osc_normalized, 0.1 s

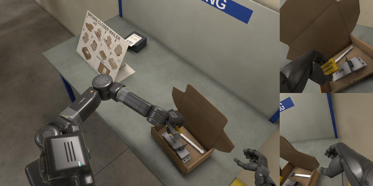R 636 -240 203, 0 79 -62, 100 0 0, 44, tips 15 17 125, 21 77 126, 4 77 125, -13 77 122, -27 80 109. L 523 42 134, 0 0 -100, -100 0 0, 40, tips 15 -18 124, 21 -73 126, 4 -73 125, -13 -72 121, -28 -69 109. Base. Camera 87 -283 1107, 35 49 -80, 82 -58 0

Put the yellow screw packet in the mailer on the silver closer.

[0.000, 0.000, 0.000, 0.000, 0.000, 0.000, 0.08, 0.000, 0.000, 0.000, 0.000, 0.000, 0.000, 0.000, 0.000, 0.000, 0.000, 0.000, 0.000, 0.000, 0.000, 0.000, -0.002, 0.002, -0.054, 0.000, 0.000, 0.000, 0.48, 0.000, 0.000, 0.000, 0.000, 0.000, 0.000, 0.000, 0.000, 0.000, 0.000, 0.000, 0.000, 0.000, 0.000, 0.000, 0.000, 0.000, 0.000]
